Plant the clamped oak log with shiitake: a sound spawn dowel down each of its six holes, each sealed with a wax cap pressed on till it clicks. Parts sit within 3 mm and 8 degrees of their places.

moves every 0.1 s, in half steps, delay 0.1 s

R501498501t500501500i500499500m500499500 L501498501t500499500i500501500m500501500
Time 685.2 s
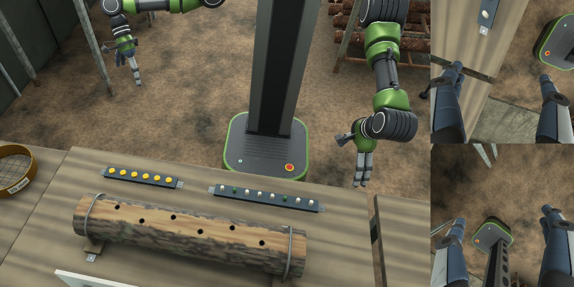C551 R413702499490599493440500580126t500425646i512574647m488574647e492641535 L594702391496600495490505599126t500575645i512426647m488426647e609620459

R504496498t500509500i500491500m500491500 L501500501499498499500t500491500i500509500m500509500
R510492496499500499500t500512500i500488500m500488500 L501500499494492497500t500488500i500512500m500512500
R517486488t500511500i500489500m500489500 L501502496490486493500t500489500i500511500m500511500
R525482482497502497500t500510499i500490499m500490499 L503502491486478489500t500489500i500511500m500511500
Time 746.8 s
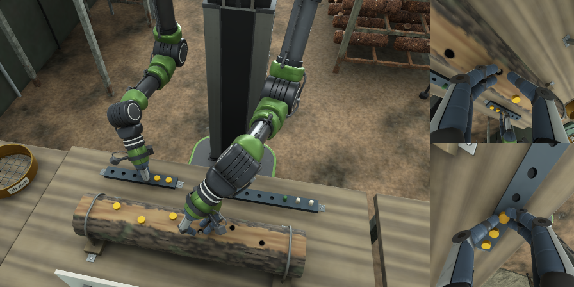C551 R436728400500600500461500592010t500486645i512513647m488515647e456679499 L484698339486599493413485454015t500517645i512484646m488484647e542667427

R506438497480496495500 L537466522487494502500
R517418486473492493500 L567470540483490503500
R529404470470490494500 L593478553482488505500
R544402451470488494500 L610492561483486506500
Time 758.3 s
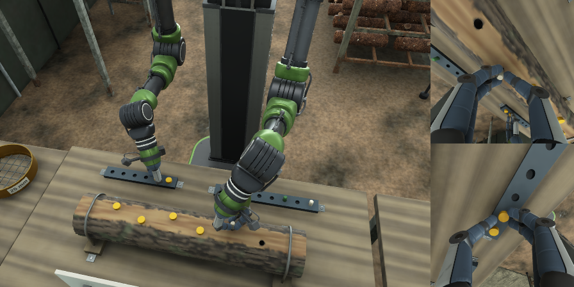C551 R446729399500600500459500591017t500482645i512517646m488517647e455678500 L505698341500600500416500447000t500510645i512492647m488493646e547668428

hold
L501504501
hold
hold
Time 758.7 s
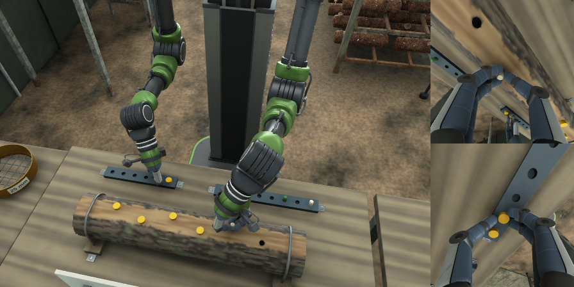C551 R446730398500600500459500591017t500482645i512517646m488517647e455678500 L505700341500600500416500447000t500510645i512492647m488493646e547669429

hold
hold
Rm500499500
R503500503
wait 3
Rt500503500i500496500m500496500 Li500502499
Rt500504500i500495500m500495500 Lt500500499i500500499m500499500
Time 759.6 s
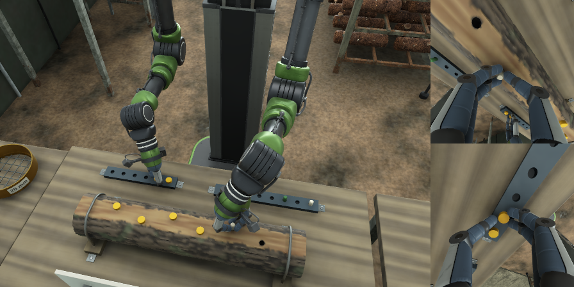C551 R446730399500600500459500591016t500483645i512516646m488516647e455678500 L505700341500600500416500447000t500510645i512492647m488493646e547669429

Rm500495500 Lt500504500i500495499m500495500
Rt500499500i500495500m500499500 Lt500507500i500493500m500492500
Rt500502499i500498499m500497499 Li500493500m500492500
Rt500504498i500498498m500496498
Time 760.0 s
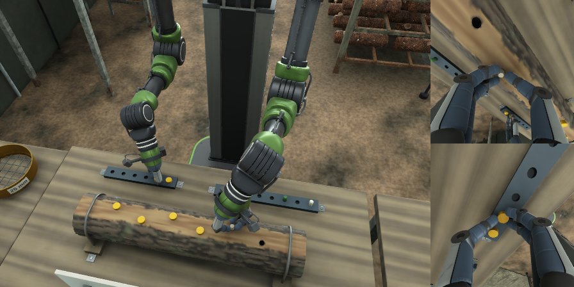C551 R446730399500600500459500591012t500484645i512513647m488513647e455678500 L505700341500600500416500447013t500516645i512485646m488486646e547669429

Ri500499499m500497499
Rt500505499i500498499
R501498501t500503500 L500496503
R500488503 L500488503
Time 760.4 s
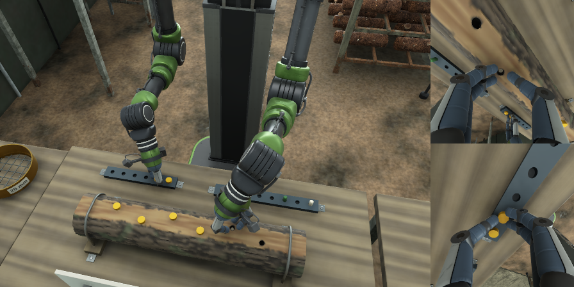C551 R446730399500600500459500591011t500485645i512513646m488513647e455678500 L505699341500600500416500447016t500517645i512484646m488484646e547669429

R501474501 L503478503499500501500
R503454500490498496500t500503499 L516468510490498504500
R507436496480494492500 L532466519480496509500
R519416485474490489500 L559470537475492512500
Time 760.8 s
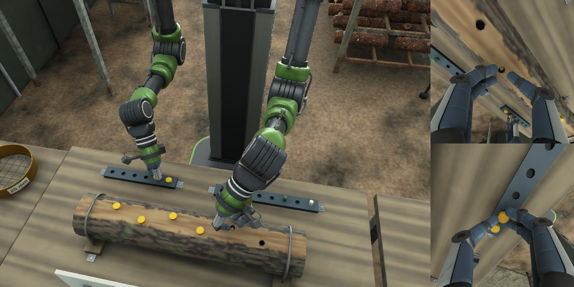C551 R446723398502600495458505591011t500485645i512513646m488513647e455678501 L507695342498600495416496446016t500517645i512484646m488484646e549670432

R536402471471488489500 L582478551473490513500
R556400454470486491500 L599492559472488515500
R569410439470486491500 L603502560473488516500
R579424429474486492500 L603512557479488513500
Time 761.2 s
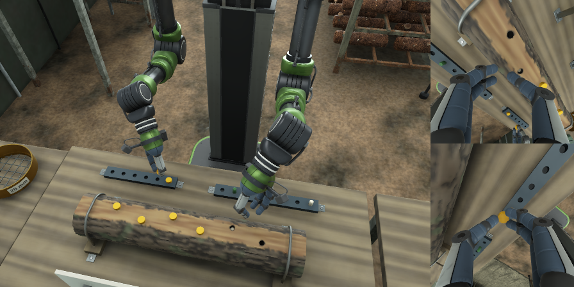C551 R455707390508597478452523585011t500485645i512513646m488513647e455678500 L522693351490597478421479443016t500517645i512484646m488484646e558677451

R583436425480486495500 L602518556485488510500
R587444420487486499500 L599524556490488507500
R592452416493486502500 L599528556496488504500
R596460415496484504500 L597532555500488503500
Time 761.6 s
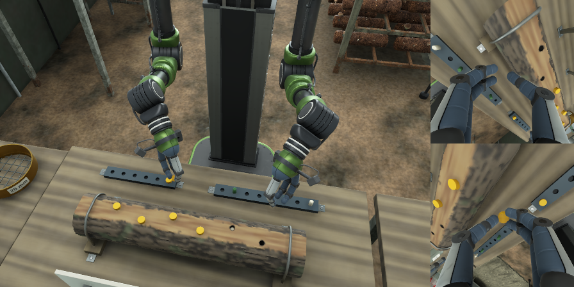C551 R472696374512595470445531577011t500485645i512513646m488513647e453679487 L542697361486594470427470438016t500517645i512484646m488484646e561679468

R596468415497484503500 L596540553503488503500
R597474413499486504500 L592546552503488503500
R596478412503486506500t500504498 L587554550504488504500
R597486410511486508500m500497499 L583564546504488507500
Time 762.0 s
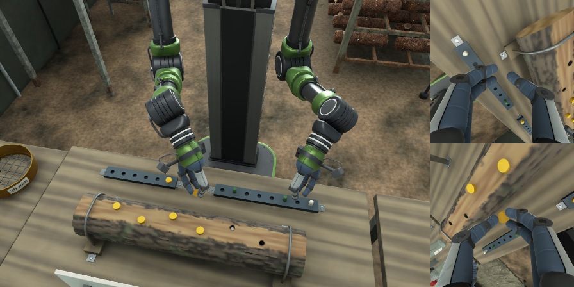C551 R489692358511595472437528572010t500486645i512513646m488513647e457676468 L558706370486595471433469433016t500517645i512484646m488484646e559678479

R596492412521486512500i500497499 L576572542506490508500
R586502419527488515500 L559574534507492507500
R572510433530490515500 L542568523507492507500
R551516452529492514500 L523556514507494507500
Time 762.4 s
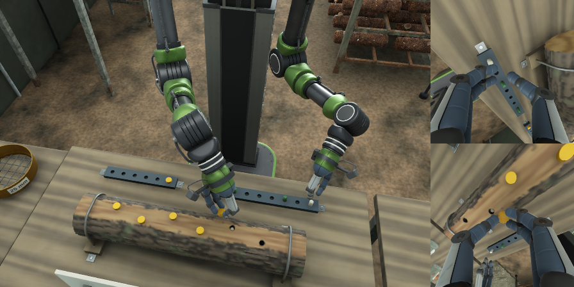C551 R502692345505599487431513571010t500486645i512513646m488513647e466665445 L568717374482595473438468429016t500517645i512484646m488484646e556678482

R533518471527494512500 L510540510506496506500
R515514487519496507500 L503524506504498504500
R506510497 L500512503
Rt500503499
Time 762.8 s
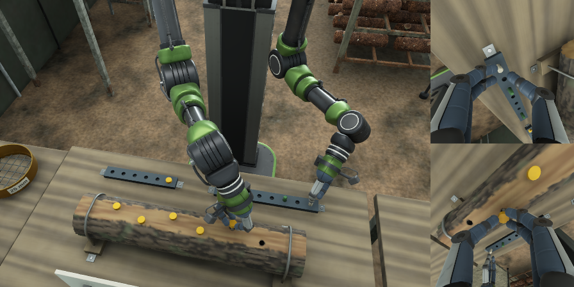C551 R506695341500600500428500570010t500486645i512513646m488513647e470658435 L569723375480595476440469426016t500517645i512484646m488484646e556678481

R499500501500500500500 L499500501
hold
hold
hold
hold
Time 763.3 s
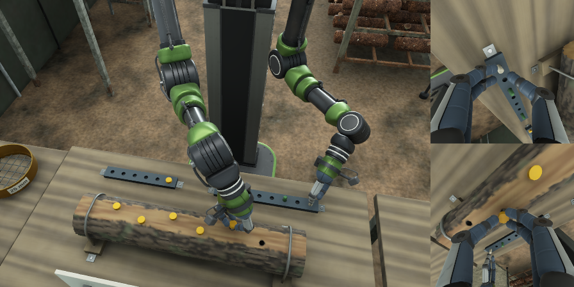C551 R506696341500600500428500570010t500486645i512513646m488513647e470657435 L569723375480595476440469426016t500517645i512484646m488484646e556678481

hold
R496498504 L497498503
L496498502
hold
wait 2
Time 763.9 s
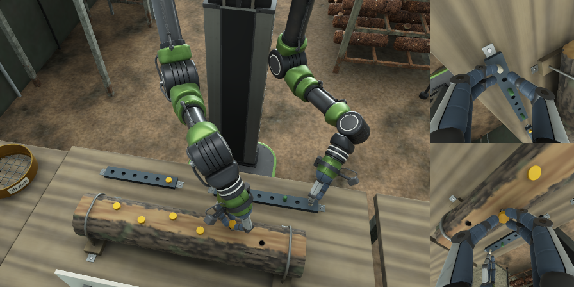C551 R506696341500600500428500570010t500486645i512513646m488513647e470658435 L569723375480595476440469426016t500517645i512484646m488484646e556678481

R497506503 L497510500
R497514503 L494520497
R497518503 L493526496
R497518503i500498500 L493524496
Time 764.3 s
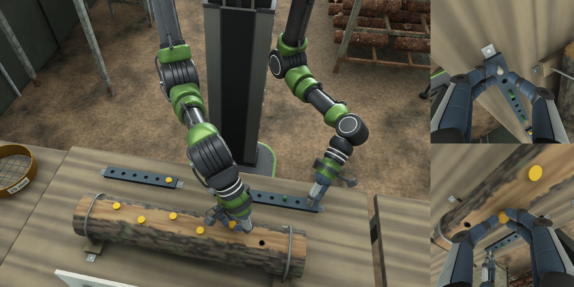C551 R506698342500600500428500570010t500486645i512513646m488513647e470658435 L568727374480595476440469426016t500517645i512484646m488484646e556678481

R499512501t500502500m500498500 L494518497
R499508501 L496510499
R499504501m500498499 L497504500
hold
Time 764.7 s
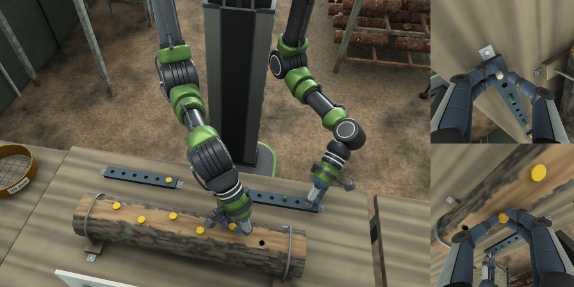C551 R506700341500600500428500570010t500486645i512513647m488514647e470658436 L568729374480595476440469426016t500517645i512484646m488484646e557678480

hold
R497500503500498500500
hold
hold
Ri500499500
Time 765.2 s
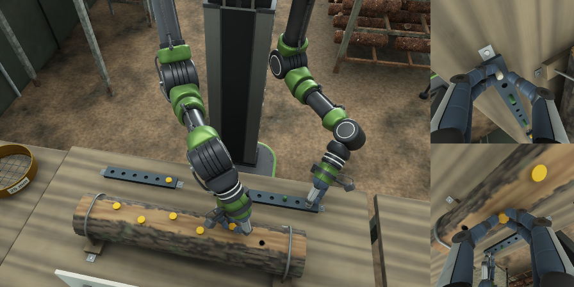C551 R506700341500600500427500569010t500486645i512513647m488514647e470658436 L568729374480595476440469426016t500517645i512484646m488484646e557678480

Rt500501500i500499500m500499500
Rt500499500i500501500m500501500
Rt500498500i500503500m500502500
Rt500496500i500504500m500504500
Rt500496500i500504500m500504500
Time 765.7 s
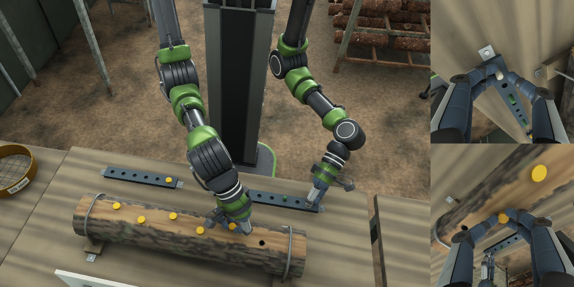C551 R506700341500600500427500569013t500484645i512514647m488515647e469658436 L568729374480595476440469426016t500517645i512484646m488484646e557678480

Ri500504500
R500498503
R500494503 Lt500496500i500504500m500504500
R500482503 Lt500495500i500505500
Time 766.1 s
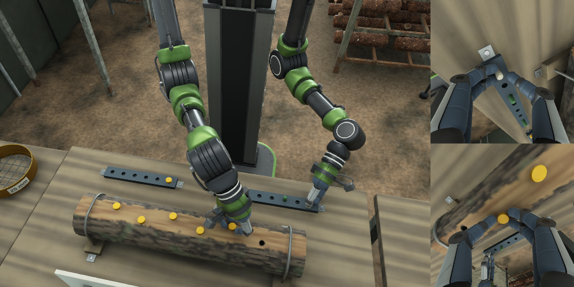C551 R506700342500600500428500569021t500481646i512519647m488518647e470658436 L568729374480595476440469426015t500516645i512485646m488484646e557678480

R496468504 Lt500495500m500504500
R483470517 Lt500495500i500505500m500505500
R469484529 Lt500495500i500505500
R469504529 Lt500495500i500505500m500505500
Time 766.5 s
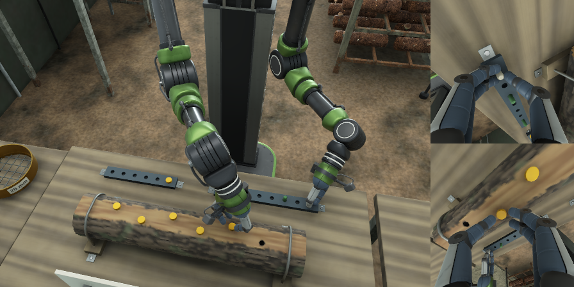C551 R504696344500600500428500569021t500480646i512519647m488518647e468659437 L568729374480595476440469426004t500511646i512490647m488489647e557678480

R481516517 Lt500501500i500505500m500499500
R492526509 Lt500497499i500502499m500502499
R496532504
R496532504 Lt500495498m500503499
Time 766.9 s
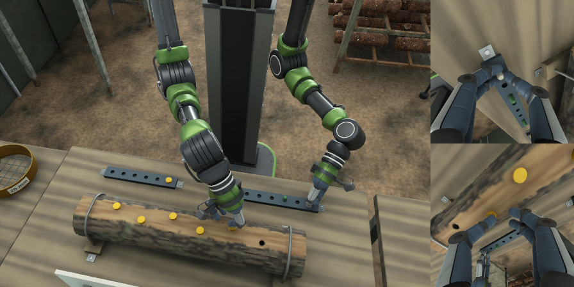C551 R502698345500600499427501569019t500482645i512519647m488519647e467661440 L568729374480595476440469426002t500510646i512492647m488489647e557678480

R494536506t500498501 Lt500497499i500502499
R493536507
Rt500496503
hold
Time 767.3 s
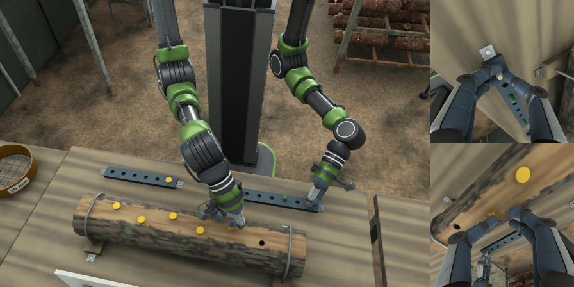C551 R502699345502600498427503569018t500483643i512519647m488519647e467662440 L568729374480595476440469426001t500509646i512491647m488489647e557678480

Rt500495504
Rt500494504
Rt500493504
hold
Rt500492505 L497500497
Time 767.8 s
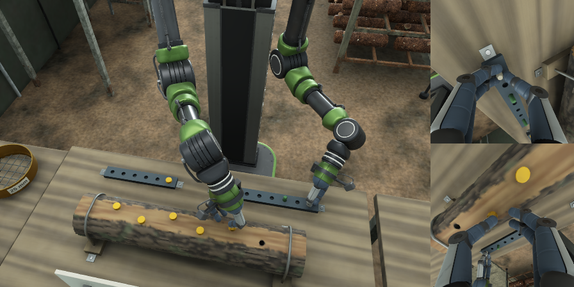C551 R502699345502600497427503569018t500483644i512519647m488519647e467662440 L568729374480595476440469426001t500509646i512491647m488489647e557678480

R493534507t500492505
Rt500491505
hold
Rt500490504
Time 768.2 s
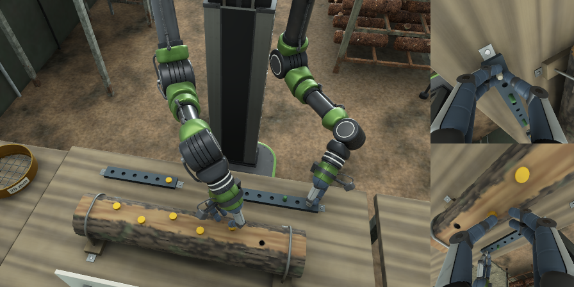C551 R502698345502600497427503569019t500483645i512519647m488519647e467662440 L568729374480595476440469426001t500509646i512491647m488489647e557678480

hold
Rt500489504
R494520506 L498494496
R497490503 L497484497501500499500
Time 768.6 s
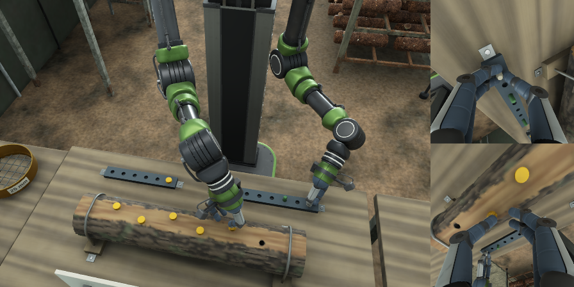C551 R501698346502600497427503569020t500482646i512519647m488519647e467662440 L568728374480595476440469426001t500509646i512491647m488489647e557678480

R492468509500502503500t500496502i500498500m500498500 L497468497498500496500
R483456520489506497500 L497450497497502494500
R463456545479510491500t500505498m500499500 L490428493493504493500
R439472575474512486500t500505498 L479406488493506490500
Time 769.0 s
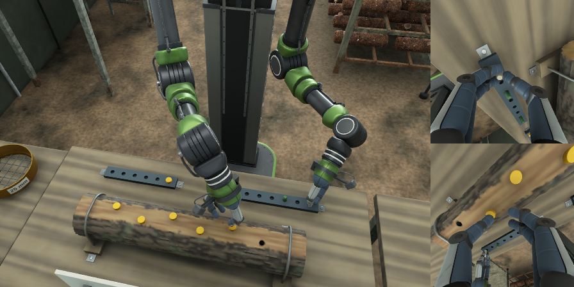C551 R499693348503600493430507571022t500478648i512517647m488517647e465665445 L567721372483595475438469427001t500509646i512492647m488490647e557678481

R420490592473514485500t500504498 L463396473491508489500
R412506598473516485500 L450398457491508489500
R411520595477516486500 L439410445493508490500
R416528594481516488500 L432422435494508492500
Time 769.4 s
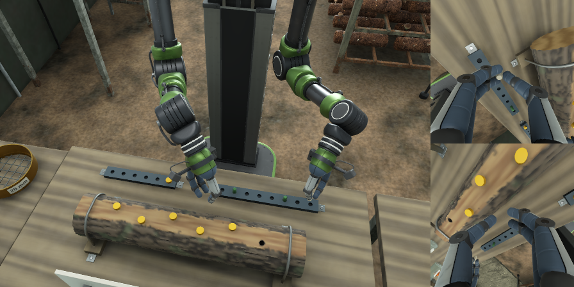C551 R485692364510596476438525574018t500482646i512517647m488517647e457676469 L560704366488595471433470432001t500509646i512492647m488490647e560679476

R417536592488516489500 L426434429496508493500
R418542591494516492500 L422444425496508496500
R420548589501516496500 L418454424499510499500
R423556587506514497500 L416462420501510499500
